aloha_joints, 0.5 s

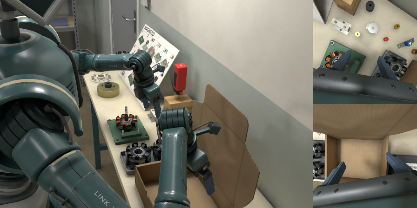R joints 47 50 -52 129 -127 93 49, 417 -178 149, 36 10 -93, 26 -97 0, 110. L joints 43 47 -49 119 -130 101 68, 438 226 119, 25 6 -97, 25 -97 0, 72. Torso joints 471. Base. Camera 95 -741 720, 30 82 -49, 94 -33 3
[0.752, 0.818, -0.847, 2.074, -2.266, 1.769, 1.180, 0.65, 0.812, 0.872, -0.916, 2.250, -2.218, 1.627, 0.851, 1.00, 0.471, 0.000, 0.000, 0.000]

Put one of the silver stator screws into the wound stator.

[0.707, 0.777, -0.748, 1.813, -2.254, 1.805, 1.538, 0.16, 0.812, 0.872, -0.916, 2.251, -2.218, 1.627, 0.851, 1.00, 0.471, 0.000, 0.000, 0.000]
